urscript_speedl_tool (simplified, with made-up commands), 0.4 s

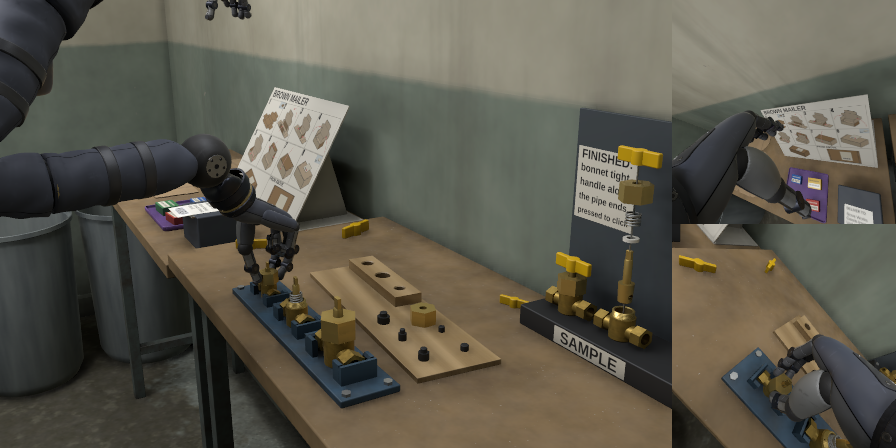R -116 397 1032, 0 100 0, 73 -1 68, 20, tips 16 28 124, 24 62 126, 6 64 126, -10 41 57, -21 41 52. L -215 21 1491, 0 100 0, -48 0 -88, 96, tips 15 12 123, 21 -106 124, 4 -106 125, -13 -107 122, -28 -104 102. Base. Camera 448, -1 30 95, 100 3 0

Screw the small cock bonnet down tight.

right: speedl(in_tool([0.000, 0.000, 0.000, 0.00, 0.00, 0.00]), a=5)
right: rq_move(188)
right: set_thumb([-0.003, -0.047, 0.012])
right: set_index([0.003, 0.029, 0.006])
right: set_middle([0.000, 0.031, 0.010])
right: set_ring([0.000, 0.001, 0.000])
right: set_little([-0.002, -0.001, 0.002])
left: speedl(in_tool([0.000, 0.000, 0.000, 0.00, 0.00, 0.00]), a=5)
left: rq_move(0)
left: set_thumb([0.000, 0.000, 0.000])
left: set_index([0.000, 0.000, 0.000])
left: set_middle([0.000, 0.000, 0.000])
left: set_ring([0.000, 0.000, 0.000])
left: set_little([0.000, 0.000, 0.000])
set_base([0.000, 0.000, 0.000])
